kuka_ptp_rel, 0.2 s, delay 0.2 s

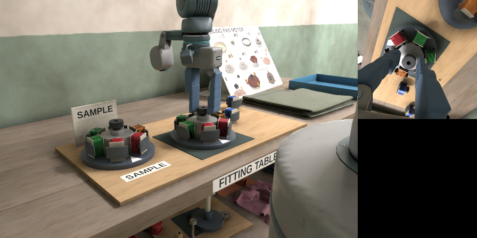R joints 16 38 109 1 33 60, 530 -142 87, -1 1 -100, 97 24 -1, 39. Torso joints 250. Camera -17 343 292, 75 -59 -31, -62 -78 -1

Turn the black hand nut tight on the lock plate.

PTP_REL {A1 -0.15, A2 -0.64, A3 1.29, A4 0.35, A5 -0.47, A6 -25.04}
